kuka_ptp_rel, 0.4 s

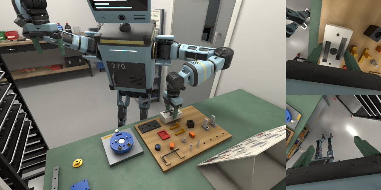R joints 138 47 -84 98 118 -115 58, 410 -257 410, 0 0 -100, 0 -100 0, 110. L joints 113 75 -112 134 -100 78 8, 322 323 66, 0 0 -100, 79 62 0, 58. Torso joints 480. Base. Camera 1008 296 603, -83 -16 -53, -19 98 0

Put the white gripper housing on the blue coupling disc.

R: PTP_REL {A1 -0.05, A2 0.01, A3 -0.02, A4 -0.08, A5 -0.06, A6 0.01, A7 -0.10}
L: PTP_REL {A1 1.65, A2 -4.69, A3 2.77, A4 -2.26, A5 4.18, A6 2.00, A7 1.76}
L: GRIP(47.7)
